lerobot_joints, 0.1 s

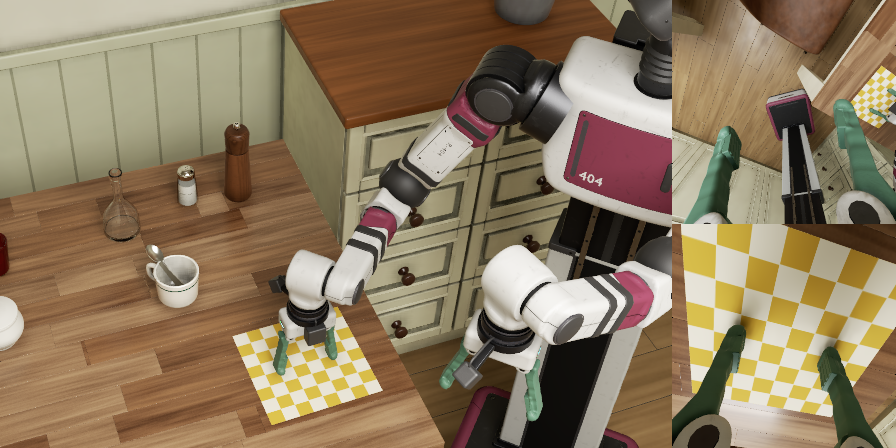R joints -5 28 94 28 -89 -46, 305 -416 16, 0 0 -100, -73 69 0, 80. L joints 91 -5 31 -162 114 -149, 523 -66 387, 0 0 -100, 0 -100 0, 100. Torso joints 840. Camera 1413 51 1532, -66 -26 -70, -40 91 5
{"right_j1.pos": -5.4, "right_j2.pos": 28.0, "right_j3.pos": 94.2, "right_j4.pos": 28.0, "right_j5.pos": -88.6, "right_j6.pos": -46.2, "right_grip.pos": 80, "left_j1.pos": 90.8, "left_j2.pos": -5.4, "left_j3.pos": 30.9, "left_j4.pos": -162.3, "left_j5.pos": 113.8, "left_j6.pos": -149.0, "left_grip.pos": 100, "t1.pos": 839.8}

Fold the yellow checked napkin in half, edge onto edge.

{"right_j1.pos": -10.5, "right_j2.pos": 29.3, "right_j3.pos": 97.7, "right_j4.pos": 29.1, "right_j5.pos": -86.8, "right_j6.pos": -45.4, "right_grip.pos": 80, "left_j1.pos": 91.4, "left_j2.pos": -5.5, "left_j3.pos": 29.6, "left_j4.pos": -162.2, "left_j5.pos": 113.1, "left_j6.pos": -149.1, "left_grip.pos": 100, "t1.pos": 839.6}
